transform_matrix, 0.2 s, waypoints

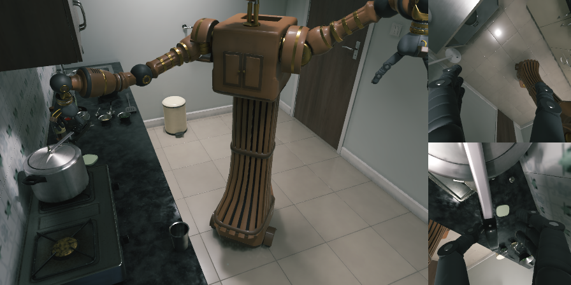R 653 -600 320, -14 -27 -95, 26 -94 23, 58, tips 0 -39 145, 23 37 146, 0 37 147, -23 37 146. L 424 602 627, 0 0 -100, 0 -100 0, 126, tips 0 76 145, 23 -74 147, 0 -74 147, -23 -74 147. Camera 1448 438 983, -76 -34 -55, -41 91 -1
right matrix: 0.955 0.261 -0.140 0.653 0.216 -0.938 -0.272 -0.600 -0.203 0.229 -0.952 0.320; gripper: 0.058; thumb: 0.000 -0.039 0.145; index: 0.023 0.037 0.146; middle: 0.000 0.037 0.147; ring: -0.023 0.037 0.146
left matrix: 1.000 0.000 -0.001 0.424 0.000 -1.000 0.000 0.602 -0.001 0.000 -1.000 0.627; gripper: 0.126; thumb: 0.000 0.076 0.145; index: 0.023 -0.074 0.147; middle: 0.000 -0.074 0.147; ring: -0.023 -0.074 0.147

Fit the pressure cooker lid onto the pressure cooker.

right matrix: 0.955 0.261 -0.141 0.653 0.216 -0.937 -0.273 -0.600 -0.203 0.230 -0.952 0.320; thumb: 0.000 -0.038 0.145; index: 0.023 0.038 0.146; ring: -0.023 0.037 0.147
left matrix: 1.000 0.002 -0.001 0.425 0.002 -1.000 0.000 0.602 -0.001 0.000 -1.000 0.627
